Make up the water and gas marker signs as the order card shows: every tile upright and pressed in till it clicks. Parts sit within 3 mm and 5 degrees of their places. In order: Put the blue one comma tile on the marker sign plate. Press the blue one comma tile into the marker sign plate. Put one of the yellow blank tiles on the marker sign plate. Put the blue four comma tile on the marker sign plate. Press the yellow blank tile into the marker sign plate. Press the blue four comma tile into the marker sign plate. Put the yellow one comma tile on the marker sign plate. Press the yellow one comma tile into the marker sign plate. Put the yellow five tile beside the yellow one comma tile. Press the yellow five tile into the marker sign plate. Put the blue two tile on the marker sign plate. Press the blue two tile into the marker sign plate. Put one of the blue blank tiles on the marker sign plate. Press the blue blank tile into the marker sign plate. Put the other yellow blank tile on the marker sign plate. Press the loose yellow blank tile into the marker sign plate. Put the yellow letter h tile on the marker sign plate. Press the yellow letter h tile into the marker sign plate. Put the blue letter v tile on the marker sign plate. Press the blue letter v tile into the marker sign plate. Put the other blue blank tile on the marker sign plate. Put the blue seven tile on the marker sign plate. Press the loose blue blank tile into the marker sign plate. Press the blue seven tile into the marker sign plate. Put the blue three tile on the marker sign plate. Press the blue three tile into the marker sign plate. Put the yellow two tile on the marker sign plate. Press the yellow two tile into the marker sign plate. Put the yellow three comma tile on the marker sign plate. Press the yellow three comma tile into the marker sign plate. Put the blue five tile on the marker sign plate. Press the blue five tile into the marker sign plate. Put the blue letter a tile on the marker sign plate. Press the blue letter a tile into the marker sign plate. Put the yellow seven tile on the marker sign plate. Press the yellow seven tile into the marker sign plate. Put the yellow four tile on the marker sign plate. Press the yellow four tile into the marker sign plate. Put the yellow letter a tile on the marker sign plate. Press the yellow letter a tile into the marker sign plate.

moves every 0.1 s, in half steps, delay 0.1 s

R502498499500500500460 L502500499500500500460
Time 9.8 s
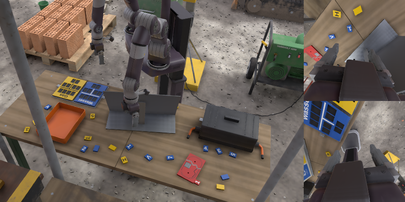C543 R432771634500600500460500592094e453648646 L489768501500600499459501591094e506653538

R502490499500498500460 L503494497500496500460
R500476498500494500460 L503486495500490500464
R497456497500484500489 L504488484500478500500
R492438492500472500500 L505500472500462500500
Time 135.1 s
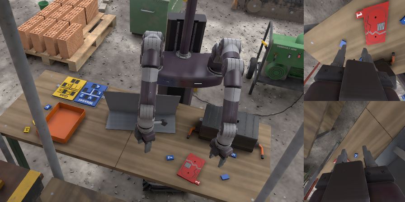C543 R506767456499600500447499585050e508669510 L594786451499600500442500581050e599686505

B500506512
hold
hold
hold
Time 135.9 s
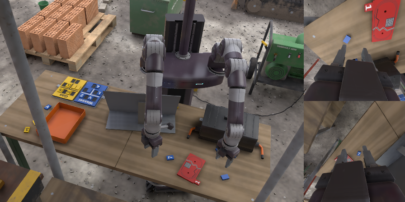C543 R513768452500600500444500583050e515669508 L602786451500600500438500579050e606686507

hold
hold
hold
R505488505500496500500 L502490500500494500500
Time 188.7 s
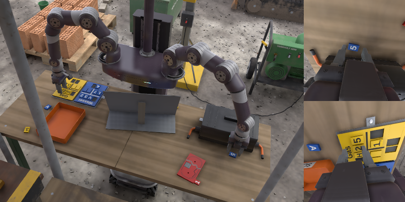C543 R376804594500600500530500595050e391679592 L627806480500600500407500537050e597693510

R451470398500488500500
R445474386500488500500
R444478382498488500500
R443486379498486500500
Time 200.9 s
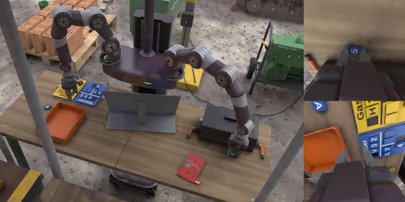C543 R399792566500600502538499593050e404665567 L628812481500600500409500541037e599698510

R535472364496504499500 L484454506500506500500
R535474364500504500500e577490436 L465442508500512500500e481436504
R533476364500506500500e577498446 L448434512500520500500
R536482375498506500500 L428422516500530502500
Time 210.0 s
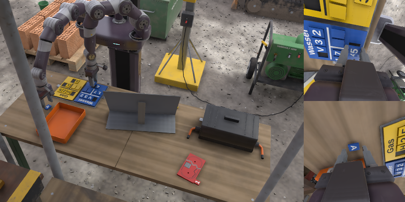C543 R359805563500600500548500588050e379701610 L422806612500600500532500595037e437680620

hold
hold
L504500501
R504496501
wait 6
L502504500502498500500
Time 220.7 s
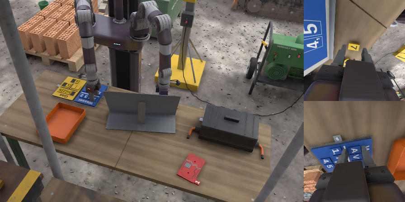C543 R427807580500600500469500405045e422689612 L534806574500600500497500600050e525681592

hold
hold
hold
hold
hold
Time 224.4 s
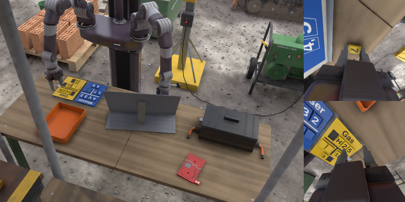C543 R366795590500600500422500437050e382677620 L535810574500600500497500600037e526686592

R395496518500532500500 L453464517500484500500
R412498514500526502500 L428472526500470500500
R436504509500520502500 L403480534502456500500
R459514507501516502500 L381482541502442500500
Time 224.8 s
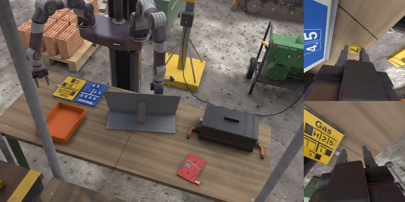C543 R346794593501600500411501455050e369679625 L523804578500600500481500598037e520679594

R478516505 L370484545502432500500
R491512502500504502500 L367486546500428500500
L367488546502428500500
L366488544502428500500
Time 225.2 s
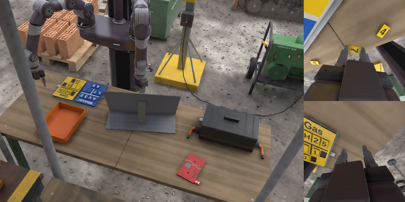C543 R342798594500600500408500461050e365683625 L496801587501600500437501578037e499674593

L366490544500428502500
L365494541500428502500e389496551
L364496543501428504500
L364496543501428502500
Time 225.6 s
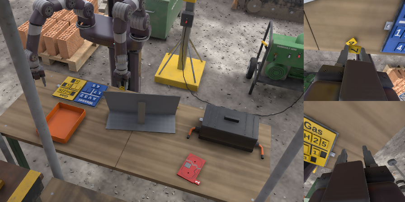C543 R342797594500600500408500461050e365683625 L468800597502600500407502536037e474672603

R501500502 L364498543500428502500
L364500543500426502500
L364502543499426504500
L362504543499428504500
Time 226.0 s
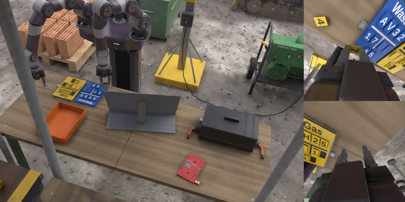C543 R341798594500600500408500461050e365683625 L440800606502600500401502483037e448672610

Re500504502 L362504545500428502500e494542595
L360506542501428502500
L368502542505428495500e540578592
L363506541509422490500
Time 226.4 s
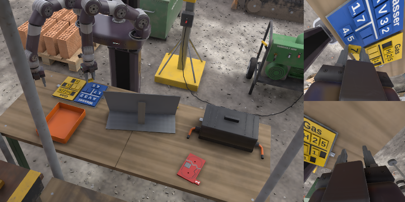C543 R341797594500600500408500461050e365683625 L414800615494600497421494439037e431674622

L379508535511430482500e546608573
L394496522510444476500e473550535
L419502513506446468500e476554533
L442500494493448469500e475548529
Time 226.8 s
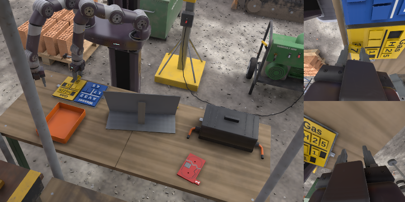C543 R341798594500600500408500461050e365683625 L392804626489599507449500414037e425681629

L464512485486462480500e481542518
L487512495e559576527
L500506500e567560520
Le568556518
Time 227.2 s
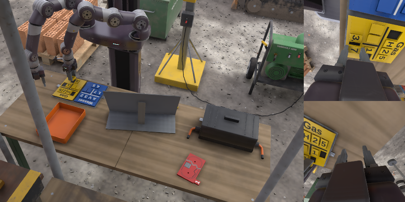C543 R341798594500600500408500461050e365683625 L385806624501600500468501405037e421688633

Le568552518
Le568550518
Le568550518
Le568550518
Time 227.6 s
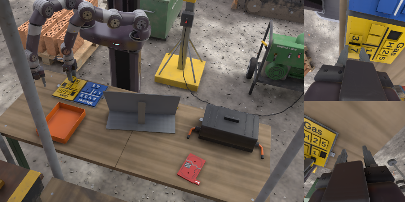C543 R341798594500600500408500461050e365683625 L386806624501600501468501405037e422689633

Le568550518
Le568550518
Le568550518
Le568550518
Le568550518
Le568550518
R504496499 Le568550518
Le568550518
Le568550518
Le568550518
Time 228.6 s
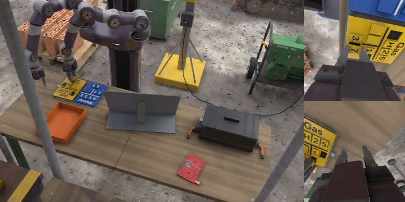C543 R342797594500600500408500461050e366683625 L386806624501600501468501405037e422689633

Le568550518
Le568550518
Le568550518
R504498501 Le568550518
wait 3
L503498503500500502500
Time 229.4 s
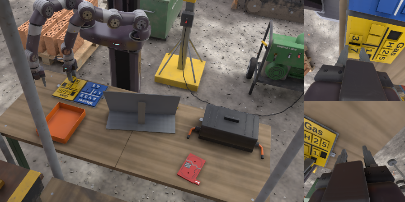C543 R342797594500600500408500461050e366683625 L386806624500600500468501405037e422689633

hold
hold
L502498500
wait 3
L504498499
L506498499
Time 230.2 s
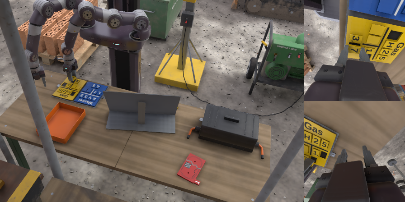C543 R342797594500600500408500461050e366683625 L386806624500600500468500405037e422688633

hold
hold
hold
L500508502498498500500
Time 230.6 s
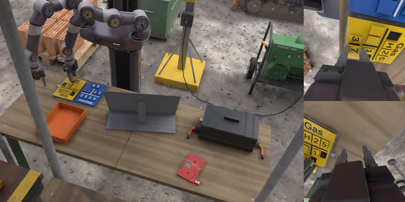C543 R342797594500600500408500461050e366683625 L386806624500600500468500405037e422688633

L499516504498496500500
L499518504
L501516502
L502514500
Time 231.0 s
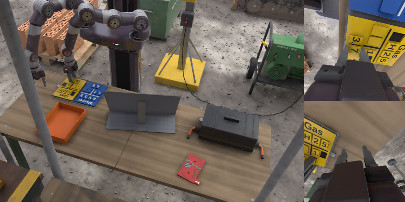C543 R342797594500600500408500461050e366683625 L386809624500600500470500405037e421691634

L502510500500500500510
L504504501500500500508
hold
L502500500
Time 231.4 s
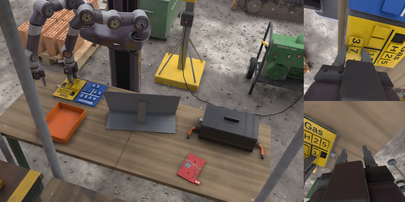C543 R342797594500600500408500461050e366683625 L386811624500600500470500405045e420693633

L502498500
L504488501
L506478499
L504482501
hold
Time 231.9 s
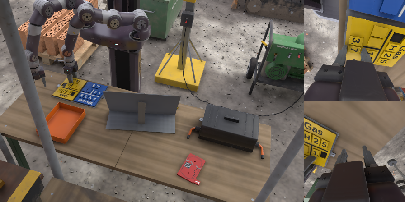C543 R342798594500600500408500461050e366683625 L386809624500600500470500405045e421691633

hold
hold
L502500500500500500479
hold
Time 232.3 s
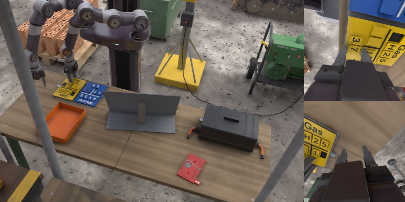C543 R342797594500600500408500461050e366683625 L386809624500600500470500405044e421691633

hold
hold
L502502500
L502514500
L504522501
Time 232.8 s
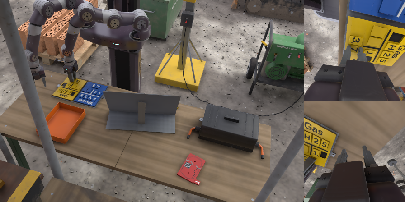C543 R342797594500600500408500461050e366683625 L386809624500600500470500405024e421691633

L504526501
L504530501
hold
hold
